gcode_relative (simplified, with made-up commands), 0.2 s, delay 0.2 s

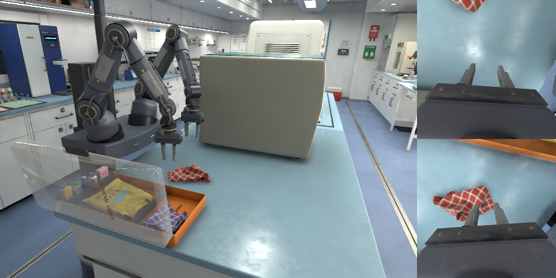R 385 -121 108, 0 0 -100, -97 -25 0, 34. L 375 130 131, 0 -7 -100, -100 0 0, 50. Base. Camera 932 -1031 579, -35 87 -34, 93 38 2

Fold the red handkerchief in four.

T1 G91 G1 X-1.9 Y3.8 Z-0.4 A0.0 B0.1 C-5.3 S33.8
